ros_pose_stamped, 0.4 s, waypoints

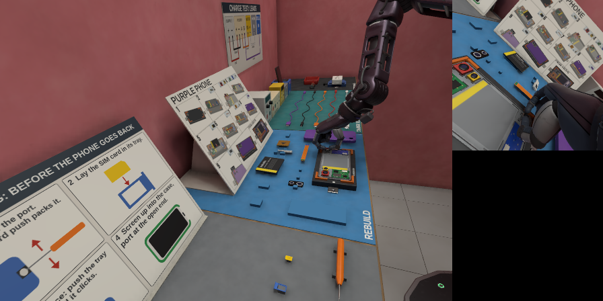R 215 -512 828, 0 0 -100, 50 -87 0, 3, tips 15 26 90, 16 46 92, 5 38 54, -9 35 48, -18 34 44. Base. Camera 828 -134 1201, -49 -75 -45, -79 60 -12
pose: {position: {x: 0.2149, y: -0.5122, z: 0.8282}, orientation: {x: 0.966, y: 0.258, z: 0.002, w: 0.002}}
gripper: {position: 0.0029}
thumb: {thumb_x: 0.0148, thumb_y: 0.0264, thumb_z: 0.0902}
index: {index_x: 0.0163, index_y: 0.0461, index_z: 0.0918}
middle: {middle_x: 0.0051, middle_y: 0.0376, middle_z: 0.0541}
ring: {ring_x: -0.0088, ring_y: 0.0353, ring_z: 0.0484}
little: {little_x: -0.0180, little_y: 0.0342, little_z: 0.0440}
base: {forward: 0.0000, left: 0.0000, turn_left: 0.000}

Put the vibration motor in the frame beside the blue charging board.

pose: {position: {x: 0.2152, y: -0.5125, z: 0.8228}, orientation: {x: 0.966, y: 0.258, z: 0.000, w: 0.003}}
gripper: {position: 0.0000}
thumb: {thumb_x: 0.0154, thumb_y: 0.0307, thumb_z: 0.0883}
index: {index_x: 0.0168, index_y: 0.0420, index_z: 0.0896}
middle: {middle_x: 0.0051, middle_y: 0.0376, middle_z: 0.0540}
ring: {ring_x: -0.0090, ring_y: 0.0355, ring_z: 0.0481}
little: {little_x: -0.0176, little_y: 0.0341, little_z: 0.0439}
